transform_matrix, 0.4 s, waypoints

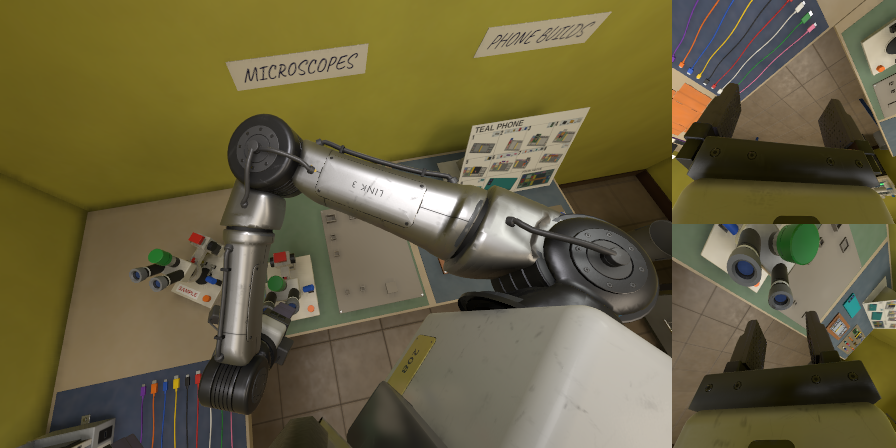R 283 38 1080, 17 -45 -88, 22 -85 47, 49. L 325 375 1142, 0 0 -100, 0 -100 0, 94. Base. Head -50 69. Camera 196 -43 1645, 23 -28 -93, -77 -64 0
right matrix: 0.961 0.216 0.171 0.283 0.271 -0.853 -0.446 0.038 0.050 0.475 -0.879 1.080; gripper: 0.049
left matrix: 1.000 0.000 0.000 0.325 0.000 -1.000 0.000 0.375 0.000 0.000 -1.000 1.142; gripper: 0.094
base: 0.000 0.000 0.000
head: -0.873 1.200

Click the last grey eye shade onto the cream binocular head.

right matrix: 0.962 0.215 0.169 0.278 0.269 -0.853 -0.448 0.052 0.047 0.476 -0.878 1.118
head: -0.871 1.199
